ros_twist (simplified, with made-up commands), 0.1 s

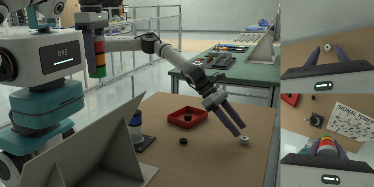R 348 -61 1088, 0 0 -100, 17 -99 0, 54. L 760 226 816, 69 -10 -71, -14 -99 0, 64. Base. Camera 837 -693 1265, -45 83 -33, 89 46 -4

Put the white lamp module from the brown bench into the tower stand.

right_twist: {linear: {x: 0.000, y: 0.000, z: 0.000}, angular: {x: 0.00, y: 0.00, z: 0.00}}
right_gripper: {position: 0.044}
left_twist: {linear: {x: 0.030, y: -0.007, z: -0.052}, angular: {x: 0.00, y: 0.00, z: 0.00}}
left_gripper: {position: 0.064}
cmd_vel: {linear: {x: 0.000, y: 0.000}, angular: {z: 0.00}}
